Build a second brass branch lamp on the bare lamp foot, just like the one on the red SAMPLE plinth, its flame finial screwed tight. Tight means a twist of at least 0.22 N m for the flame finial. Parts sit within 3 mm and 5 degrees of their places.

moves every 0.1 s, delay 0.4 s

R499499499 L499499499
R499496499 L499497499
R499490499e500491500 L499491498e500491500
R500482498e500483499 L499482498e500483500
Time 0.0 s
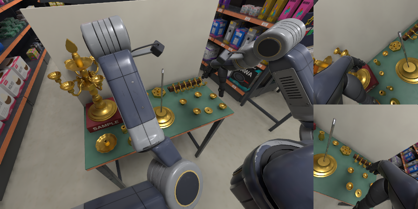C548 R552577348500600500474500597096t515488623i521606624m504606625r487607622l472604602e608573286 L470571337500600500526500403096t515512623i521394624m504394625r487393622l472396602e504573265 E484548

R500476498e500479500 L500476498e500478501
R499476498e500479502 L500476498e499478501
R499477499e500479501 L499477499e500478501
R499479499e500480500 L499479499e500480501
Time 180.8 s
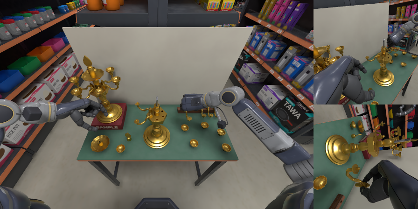C547 R531617353496582557400500494001t514535623i516556625m507545563r490541557l478541552e605595271 L443593319552585493459518411032t515486624i515421625m506457574r490460566l479461559e376592238 E500547

R463486479e485488529
R465494490499501501500e481491529
R468501499
R474504505499501500500
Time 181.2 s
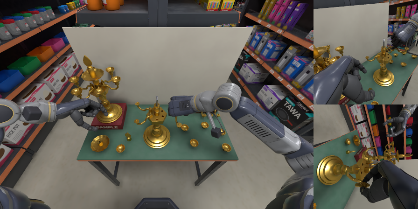C547 R514604336495583555400500490001t514535623i516556625m507545563r490542556l478542551e605589277 L443593319552585493459518411032t515486624i515421625m506457574r490460566l479461559e376592238 E500547

R486503504
R496501501t506528488m500500499r500501500
hold
hold
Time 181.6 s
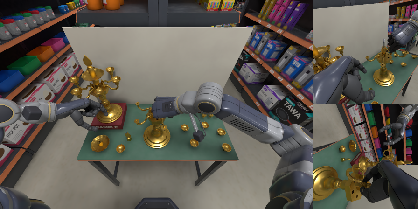C547 R499602333495584554400500491001t514535623i516556625m507545563r490542556l478542551e598585290 L443593319552585493459518411032t515486624i515421625m506457574r490460566l479461559e376592238 E500547

hold
hold
R501500499500501501500
R501500499500501502500
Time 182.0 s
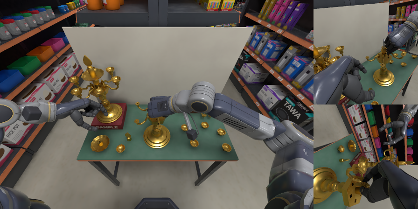C547 R496603334495584554400500491001t515535624i516556625m507545563r490543556l478542551e594585293 L443593319552585493459518411032t515486624i515421625m506457574r490460566l479461559e376592238 E500547

R500501498500501502500
R500502499500501502500
R501504499
R501506499
R500507499
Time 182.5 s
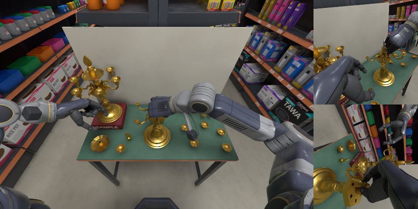C547 R497603334495584554400499492001t515535624i516556625m507545562r490543556l478542551e595586292 L443593319552585493459518411032t515486624i515421625m506457574r490460566l479461559e376592238 E500547

R501506499
R501504499
hold
hold
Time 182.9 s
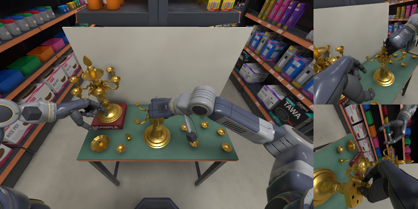C547 R496605334494584554400497493001t515535624i516556625m507545562r490543556l478542551e595588291 L443593319552585493459518411032t515486624i515421625m506457574r490460566l479461559e376592238 E500547

hold
R501503499
R500506499500501500500
R499505499500505500500
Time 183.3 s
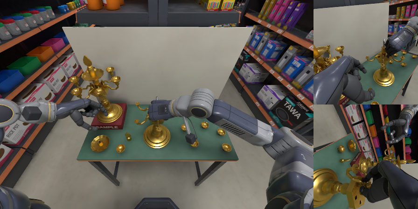C547 R496607334494584554400497493001t515535624i516556625m507545562r490543556l478542551e595589290 L443593319552585493459518411032t515486624i515421625m506457574r490460566l479461559e376592238 E500547

R497501498500510500500
R494500499500516500500
R491499500500521500500
R490499500500524500500
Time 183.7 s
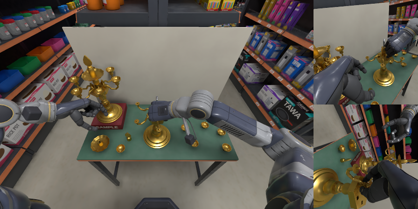C547 R496609334495584554400497495001t515535624i516556625m507545562r490543556l478542551e595590289 L443593319552585493459518411032t515486624i515421625m506457574r490460566l479461559e376592238 E500547

R490499501500526500500t507529487i505473486
R491498502500526500500e465499521
R491498503501525501500e464496519
R492499504501525500500
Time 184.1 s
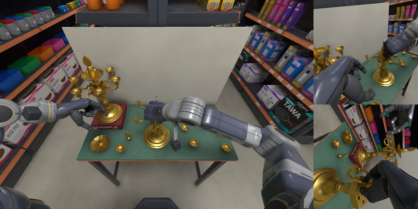C547 R494610335509584553402498521001t515534624i517556625m507545562r490543556l478542551e588592293 L443593319552585493459518411032t515486624i515421625m506457574r490460566l479461559e375592238 E500547

R493499505500525500500
R493499506500525500500
R494499506501524500500
R496498505501520500500
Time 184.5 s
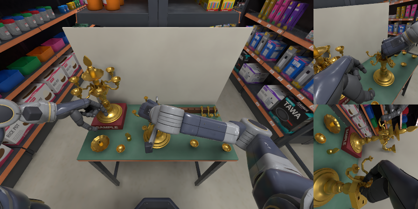C547 R491610336528584546417497556001t516534624i517556625m507545562r490543556l478542551e574592302 L443593319552585493459518411032t515486624i515421625m506457574r490460566l479461559e376592238 E500547

R498498503500514500500
R499499501500507500500
R500499500
hold
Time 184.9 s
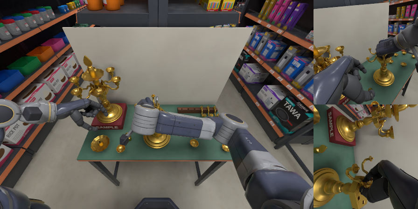C547 R489610338543584533442497582001t516534624i517556625m507545562r490543556l478542551e558591307 L443593319552585493459518411032t515486624i515421625m506457574r490460566l479461559e376592238 E500547

hold
Rt505522492i504479491
Rt501508498i501493498
Rt500499500i500501500
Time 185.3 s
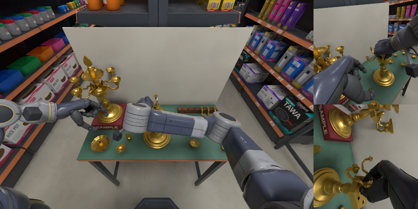C547 R489610339546584529450498587001t516534624i517556625m507545562r490543556l478542551e552591308 L443593319552585493459518411032t515486624i515421625m506457574r490460566l479461559e376592238 E500547

Rt500498500i500502500
Rt500497500i500503500
Rt501497500i500504500
Rt500493500i499509500m500499505r500499502l500498504
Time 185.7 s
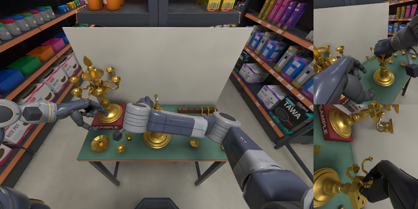C547 R489610339546584529450498587002t515533624i516556625m507545562r490543556l478542551e553591308 L443593319552585493459518411032t515486624i515421625m506457574r490460566l479461559e376592238 E500547

Rt500495500m500499504r500498506l500499503
Rt499497500m500499508r500499504l501498506
Rm500500504l501500503
Rr500498503l500500503
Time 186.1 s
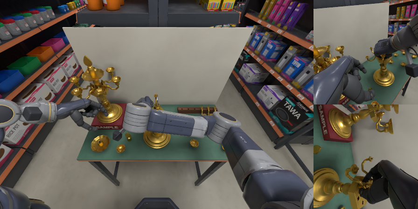C547 R489610339546584529450498587008t516530624i516560625m507545562r490543556l478542551e553591308 L443593319552585493459518411032t515486624i515421625m506457574r490460566l479461559e376592238 E500547

Rm499500502r500498504l500500502
hold
Rm500500502r500500502
R501498499m500500502l501500501
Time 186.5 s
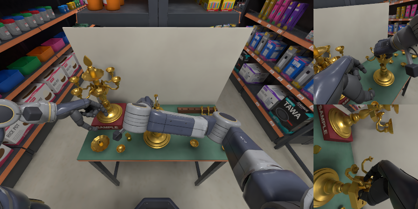C547 R489610339546584529450498587015t515525624i515568625m507543570r490541561l479540556e553591308 L443593319552585493459518411032t515486624i515421625m506457574r490460566l479461559e376592238 E500547

R497492496m500500502r500501501
R493484493m500500502e489489506
R491478492501499500500l500499501
R492474493501498500500
R498466495500496500500
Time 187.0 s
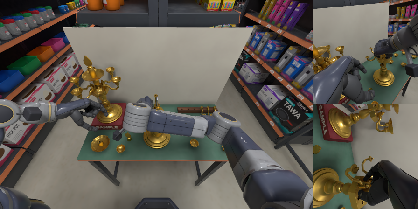C547 R489610339546584529450498587015t515525624i515568625m506543572r490540565l478540558e553591308 L443593319552585493459518411032t515486624i515421625m506457574r490460566l479461559e376592238 E500547

R506458498501493500500
R516456503501491500500
R523460508501490499500e523481505
R527471512501490499500e532486502
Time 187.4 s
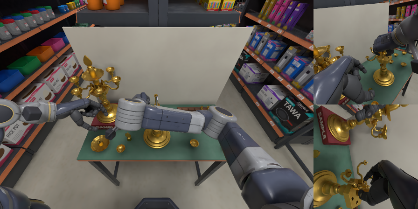C547 R485601336545584530449497586015t515525624i515568625m506543574r490540566l479539560e547585311 L443593319552585493459518411032t515486624i515421625m506457574r490460566l479461559e376592238 E500547

R528484515501490500500e536498497
R532499518501490500500
R537512522502488499500
R542524525502487499500
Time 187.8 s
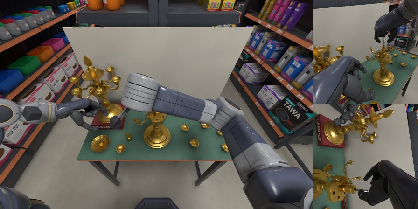C547 R490583338542583537438496579015t515526624i515568625m507543574r490540566l479539560e552577313 L443593319552585493459518411032t515486624i515421625m506457574r490460566l479461559e376592238 E500547

R546532527501487500500
R547536527501486500500
R547537526501486499500e538531452
R547537525501486499500
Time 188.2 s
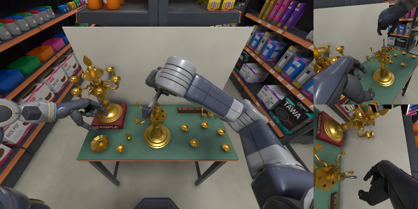C547 R504581347536582545426496567015t515526624i515568625m507543574r490540566l479539560e571581309 L443592319552585493459518411032t515486624i515421625m506457574r490460566l479461559e376592238 E500547

R547537525502486499500
R546538525502486499500
R546539525501486499500
R546539525501486499500
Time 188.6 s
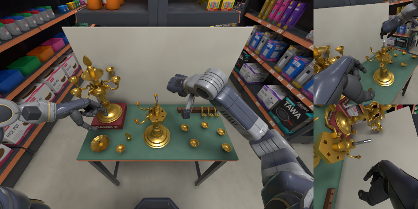C547 R523597359526581552414496550015t515526624i515568625m507543574r490540566l479539560e590596289 L443592319552585493459518411032t515486624i515421625m506457574r490460566l479461559e376592238 E500547

R546538526502486499500
R546537526502486499500
R544536525501487499500
R536536520501488499500
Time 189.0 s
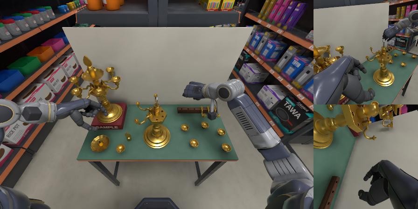C547 R544614370516580558405496531015t515526624i515568625m507543574r490540566l479539560e596603275 L443593319552585493459518411032t515486624i515421625m506457574r490460566l479461559e376592238 E500547

R528535515501490499500
R516532508501494499500
R506527502501497499500
R502516499
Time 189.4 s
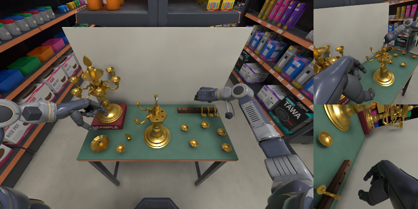C547 R563631382504579561401497511015t515526624i515568625m507543574r490540566l479539560e596603276 L443593319552585493459518411032t515486624i515421625m506457574r490460566l479461559e376592238 E500547

hold
hold
hold
R500508499500500499500t500504500i500496500
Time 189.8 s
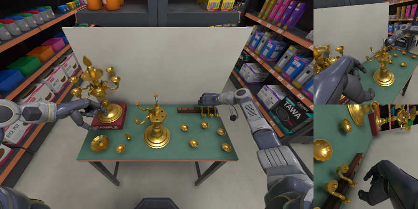C547 R571645386498579562400497501015t515526624i515568625m507543574r490540566l479539560e592602282 L443593319552585493459518411032t515486624i515421625m506457574r490460566l479461559e376592238 E500547

R499516499499500498500i500495500e498499503
R499516499t500504500i500495500
R500511499500500499500t500504500i500495500
R500507498i500495500
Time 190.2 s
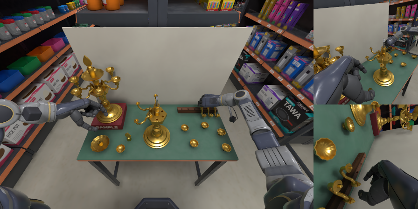C547 R571646386499578562400498501015t515526624i515568625m507543574r490540566l479539560e591602282 L443593319552585493459518411032t515486624i515421625m506457574r490460566l479461559e376592238 E500547

R500501499t500503500i501495500
Rt500504500i501494500
Rt500504500i501494500
Rt500505499i501494498
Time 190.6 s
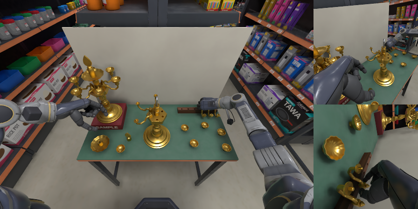C547 R571653386500579561400500501007t515531624i515561626m507543574r490540566l479539560e590603282 L443593319552585493459518411032t515486624i515421625m506457574r490460566l479461559e376592238 E500547

Rt502516494i503483492m500500498r500500498l500501498
Rt503527488i505474486m500500497r500500497l501500497
Rt503529487i505471485m500500497l501500497
Rt503529487m500500497r500500497l501501497
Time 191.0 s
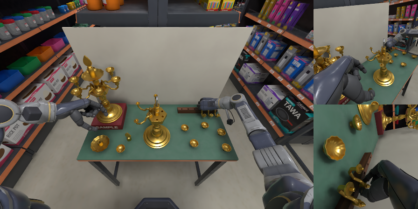C547 R571653386500579561400500501003t515533625i516557627m506543574r490540566l479539560e590603283 L443593319552585493459518411032t515486624i515421625m506457574r490460566l479461559e376592238 E500547

Rm500500497r500500497l501500497
Ri505471485m500500497l500500498
R500499498m500500497r500500497l500500498
hold
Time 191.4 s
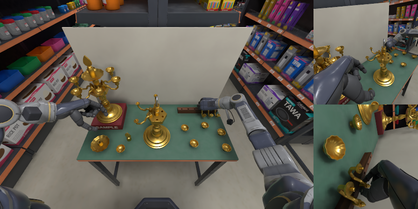C547 R571653386500579561400500501000t516535624i517556625m507543571r490540563l479539557e590603283 L443593319552585493459518411032t515486624i515421625m506457574r490460566l479461559e376592238 E500547

Rm500500497r500501497l500501498
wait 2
R500488498m500501498r499501499l500501499
R500478497
R499471495
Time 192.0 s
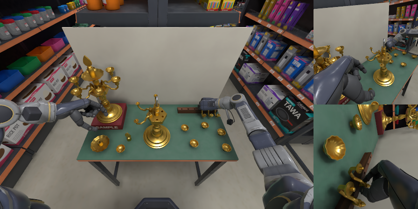C547 R571653386500579561400500501000t515535624i516556625m507544566r490541558l479540553e590603282 L443593319552585493459518411032t515486624i515421625m506457574r490460566l479461559e376592238 E500547

R495471492m500501499r500501499l500501499
R487472486499499500500
R479474479499498500500e510501487
R469474470499498500500
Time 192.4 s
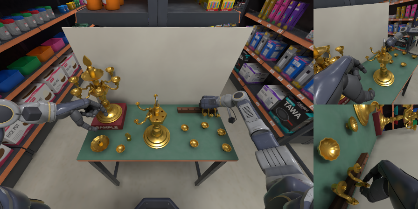C547 R571647386500579561400500501000t515535624i516556625m507544564r490542557l478541552e591602281 L443593319552585493459518411032t515486624i515421625m506457574r490460566l479461559e376592237 E500547

R463473464498498500500
R460472461498497500500
R459471461498497500500
R459471462498498500500e504500493
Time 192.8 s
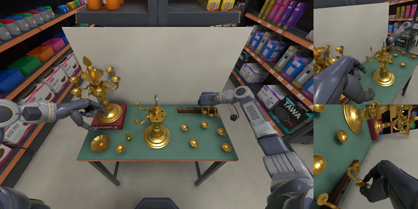C547 R564635379499579561400500499001t515535624i516556625m507545563r490542556l478542551e595602277 L443593319552585493459518411032t515486624i515421625m506457574r490460566l479461559e376592238 E500547

R459472462498497500500e504498497
R460472461498497500500e502497502
R460473460498497500500e500496506
R460473461498497500500e499494511
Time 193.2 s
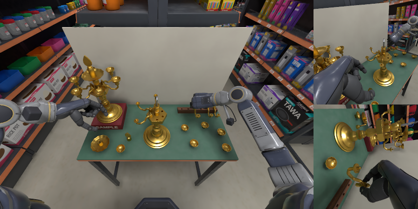C547 R546623362498581559400500496001t515535624i516556625m507545563r490542556l478542551e597606270 L443593319552585493459518411032t515486624i515421625m506457574r490460566l479461559e376592238 E500547

R460473462e498491517
R459476466498498501500e495489524
R459481473e490488528
R461489483499499500500
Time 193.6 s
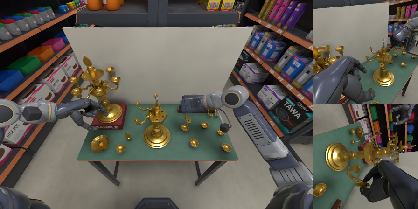C547 R528612346496582556400501492001t515535624i516556625m507545563r490542556l478542551e598605270 L443593319552585493459518411032t515486624i515421625m506457574r490460566l479461559e376592238 E500547

R464496492499500500500
R470501500499501500500
R476504505499502500500
R487503504t505528488r500501500
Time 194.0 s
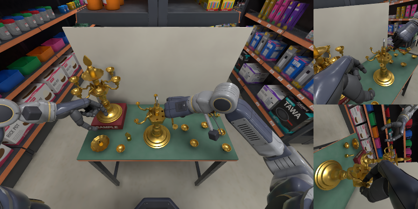C547 R509602333494583555401500489001t515535624i516556625m507545563r490542556l478542551e596600280 L443593319552585493459518411032t515486624i515421625m506457574r490460566l479461559e376592238 E500547

hold
R501499499
hold
hold
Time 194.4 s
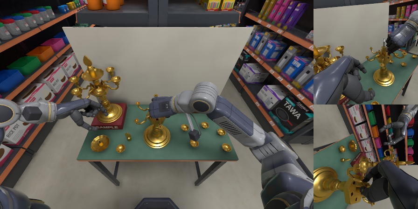C547 R497603333496585553400501491001t515535624i516556625m507545563r490542556l478542551e588597290 L443593319552585493459518411032t515486624i515421625m506457574r490460566l479461559e376592238 E500547

hold
R501500500
hold
R502500499
hold
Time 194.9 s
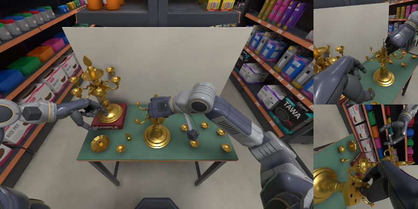C547 R497603334496584554400501491001t515535624i516556625m507545563r490543556l478542551e587597291 L443593319552585493459518411032t515486624i515421625m506457574r490460566l479461559e376592238 E500547

hold
hold
R499500499500501500500
R498501499499502500500
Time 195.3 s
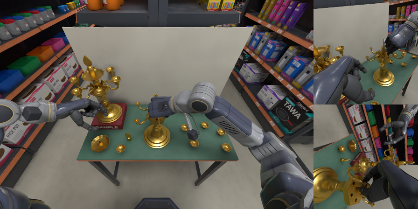C547 R497603334496584554400501491001t515535624i516556625m507545563r490543556l478542551e588597290 L443593319552585493459518411032t515486624i515421625m506457574r490460566l479461559e376592238 E500547

R499502499
R500503499
R500505499500501501500
R500506499
R501506499500500500500
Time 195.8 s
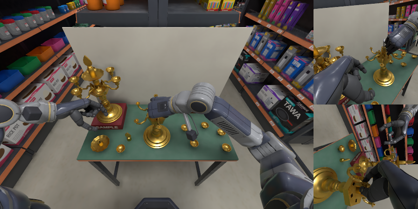C547 R496604334497585553400501493001t516535624i516556625m507545563r490543556l478542551e587597291 L443593319552585493459518411032t515486624i515421625m506457574r490460566l479461559e376592238 E500547

R501505499
R501503499
hold
hold
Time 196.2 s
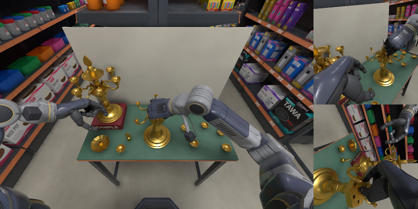C547 R496606334497585553400500494001t516535624i516556625m507545563r490543556l478542551e587599289 L443593319552585493459518411032t515486624i515421625m506457574r490460566l479461559e376592238 E500547

hold
R500503499
R500506499500501500500
R499505499500505500500
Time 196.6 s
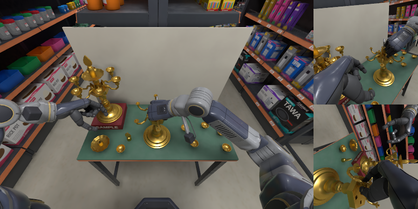C547 R496608334497585553400500494001t516535624i516556625m507545563r490543556l478542551e587600289 L443593319552585493459518411032t515486624i515421625m506457574r490460566l479461559e376592238 E500547

R497501498500509500500
R494500499500516500500
R492499500500522500500
R491499500500524501500
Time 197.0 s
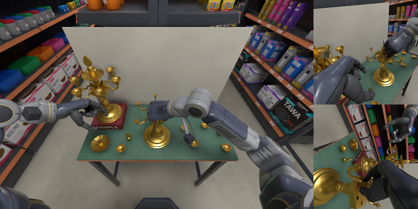C547 R496609334497585553400500494001t516535624i516556625m507545563r490543556l478542551e587601288 L443593319552585493459518411032t515486624i515421625m506457574r490460566l479461559e376592238 E500547

R490499501500525501500e474497517
R491499502500525500500
R492499503501525500500
R492499504501525500500
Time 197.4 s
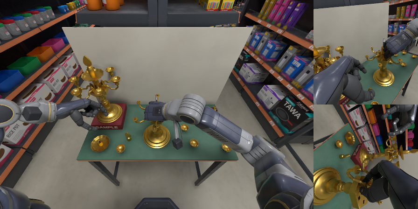C547 R494610335509585552401501517001t515534624i516556625m507545563r490543556l478542551e581602291 L443593319552585493459518411032t515486624i515421625m506457574r490460566l479461559e375592238 E500547

R492499505500524500500
R493499506500524500500t506529487i505472486
R494499506501524500500
R496499505501519500500
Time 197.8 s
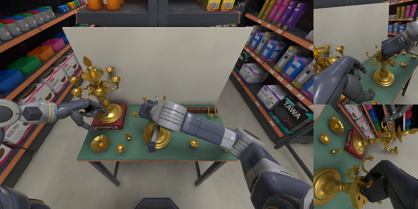C547 R492610336527585545415500552001t515534624i517555625m507545563r490543556l478542551e569601298 L443593319552585493459518411032t515486624i515421625m506457574r490460566l479461559e376592238 E500547

R498499503500513500500e484493506
R499499501500507500500
hold
hold
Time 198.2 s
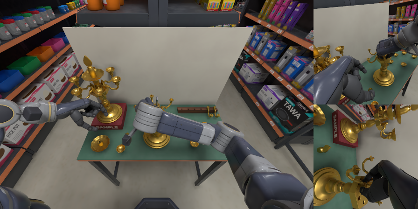C547 R489610338542585532439500579001t515534624i517555625m507545563r490543556l478542551e555598304 L443593319552585493459518411032t515486624i515421625m506457574r490460566l479461559e376592238 E500547

hold
Rt505523491i504479490
Rt502508498i501492498
R501499500t500499500i500501500
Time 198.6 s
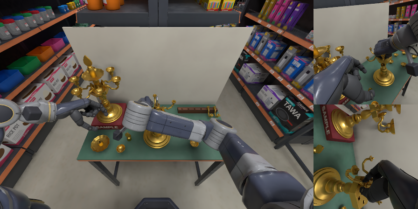C547 R489610338546585527449500586001t515534624i517555625m507545563r490543556l478542551e550596305 L443593319552585493459518411032t515486624i515421625m506457574r490460566l479461559e376592238 E500547

Rt500498500i500502500
Rt500498500i500503500
Rt500497500i500504500
Rt500493500i499510500m500498503r500498503l501498502
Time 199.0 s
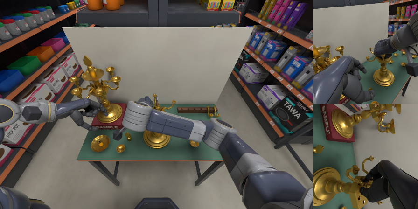C547 R489610339546585527449500586002t515533624i516556625m507545563r490543556l478542551e550596305 L443593319552585493459518411032t515486624i515421625m506457574r490460566l479461559e376592238 E500547

Rt501493500m500499504r500497504l500499503
Rt500497500m500499507r500499505l501498506
Rt500501500m500500504r500499503l500499503
Rt500502500r500500502l501498503
